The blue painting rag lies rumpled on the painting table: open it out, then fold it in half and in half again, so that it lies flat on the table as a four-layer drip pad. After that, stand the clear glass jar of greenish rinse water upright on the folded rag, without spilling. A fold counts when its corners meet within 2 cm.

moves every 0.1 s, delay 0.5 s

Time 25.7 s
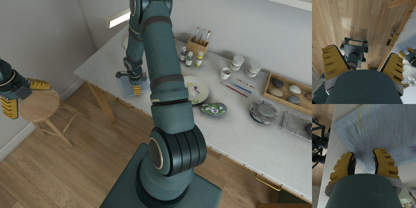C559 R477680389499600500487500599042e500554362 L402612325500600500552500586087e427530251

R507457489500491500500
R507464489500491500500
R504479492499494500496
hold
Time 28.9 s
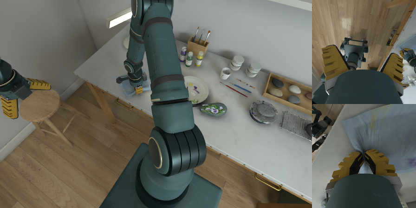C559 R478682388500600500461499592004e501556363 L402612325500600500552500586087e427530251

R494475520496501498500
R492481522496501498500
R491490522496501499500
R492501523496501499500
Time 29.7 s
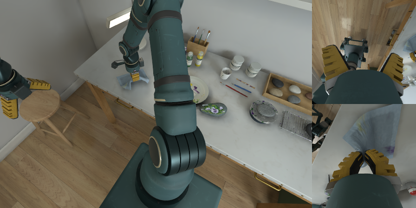C559 R474665398501600499464501593004e506549359 L402612325500600500552500586087e427530251

R497519510498501499500
R498511505
hold
hold
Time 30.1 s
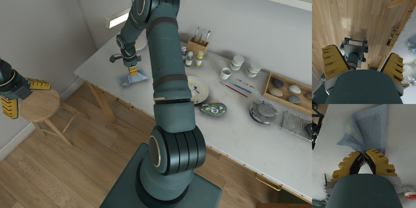C559 R471668408503600493465507593004e504558364 L402612325500600500552500586087e427530251

hold
hold
hold
R500500500
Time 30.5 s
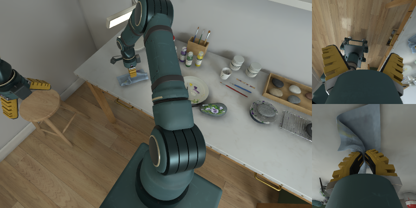C559 R470675412504599490467511594004e502567367 L402612325500600500552500586087e427530251

hold
hold
R498504506499500500500
R496509511498500499500
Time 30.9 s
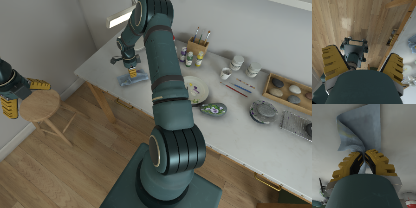C559 R470675412504599491467510594004e502567367 L402612325500600500552500586087e427530251

R495511511
R496510507500500500536
R499505503
hold
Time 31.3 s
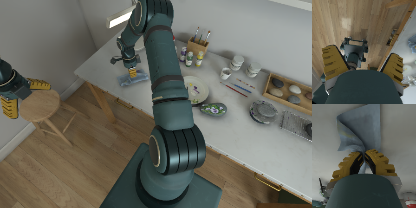C559 R470675412504599491467510594004e502567368 L402612325500600500552500586087e427530251

R500500501
hold
hold
R500498500500502500500
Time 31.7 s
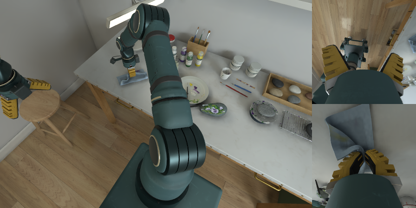C559 R468680416505599489467512593004e500574369 L402612325500600500552500586087e427530251

R500486499503508501500
R499475498506516501497
R493475494507530501500
R486483490505542500500
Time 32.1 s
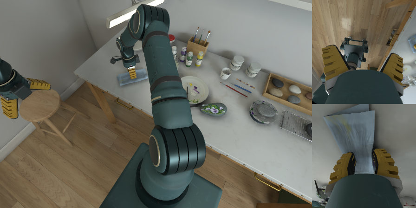C559 R468680416505599489467512594042e500574369 L402612325500600500552500586087e427530251

R482492488503547500497
R481497487502548499496
R480500485501549499500
R480500486501548500500
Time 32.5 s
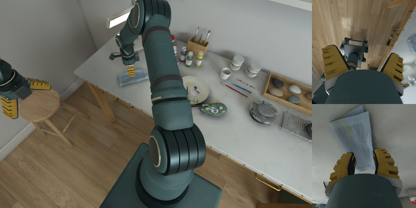C559 R467673416502600494484506599042e500568368 L402612325500600500552500586087e427530251

R482501488501544500500
R485501490501537499500
R492500493501522499500
hold
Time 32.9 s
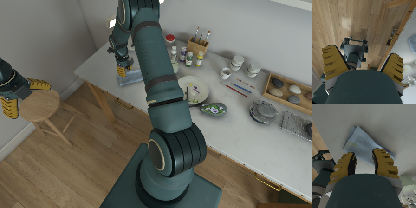C559 R460669410500600498552501586039e492560363 L402612325500600500552500586087e427530251

R500500500
hold
R499502501500500500500
R497511502501503496500
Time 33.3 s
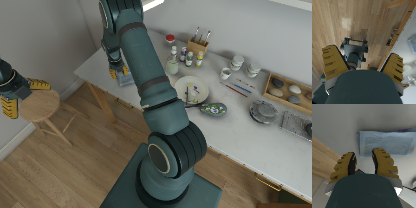C559 R452670405500600500591500541039e482558358 L402612325500600500552500586087e427530251

R495522504503506492500
R495527503
R498525501501502498500
R501517500
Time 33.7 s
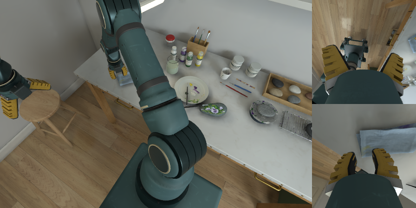C559 R452670405500600500592499538039e480557357 L402612325500600500552500586087e427530251

R500509500500500500490
R502503500
R504502501500500500481
R505502501
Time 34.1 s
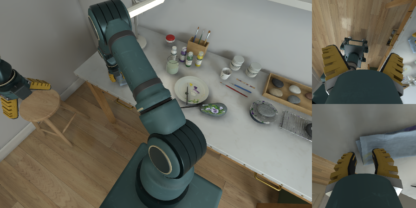C559 R451679406508600502594492533039e474565357 L402612325500600500552500586087e427530251

R504502501500500501481
R504503501
R504503501500499500492
R505502501500500500492
